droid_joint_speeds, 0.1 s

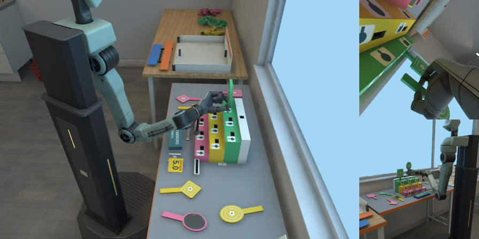R joints 81 7 120 76 -62 -146, 360 -512 250, 51 -85 14, 86 51 2, 8, tips 23 37 128, 24 73 130, 8 54 76, -13 51 67. Torso joints 508. Base. Camera -670 -868 994, 66 41 -63, 52 -85 -1

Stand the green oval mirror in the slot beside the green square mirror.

[-0.02, -0.03, -0.10, 0.04, 0.06, -0.16, 1.00, 0.000, 0.000, 0.000, 0.000, 0.000, 0.000, 0.000, 0.000, 0.000, 0.000, 0.000, 0.000, 0.000, 0.000, 0.000, 0.00]
